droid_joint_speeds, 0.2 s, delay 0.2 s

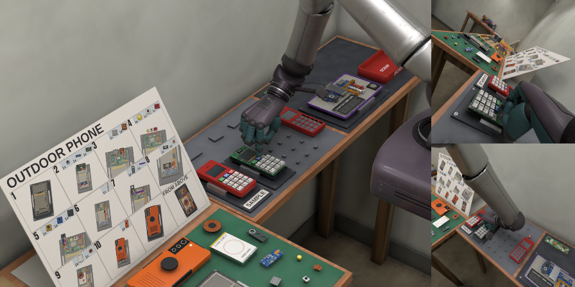R joints 1 60 -17 97 -105 -72 24, 486 54 48, 1 27 -96, 6 96 27, 0, tips 21 44 80, 17 48 125, 6 44 74, -10 40 66, -22 38 60. Torso joints 757. Base. Camera -335 1189 1071, 52 -62 -58, -78 -63 -2

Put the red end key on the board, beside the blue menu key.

[-0.57, -0.31, -0.32, 0.17, -0.24, 0.62, 0.47, 1.00, 0.000, 0.000, 0.000, -0.004, -0.005, -0.003, 0.000, 0.000, 0.000, 0.000, 0.000, 0.000, 0.000, 0.000, 0.000, 0.001, 0.000, 0.000, 0.00]
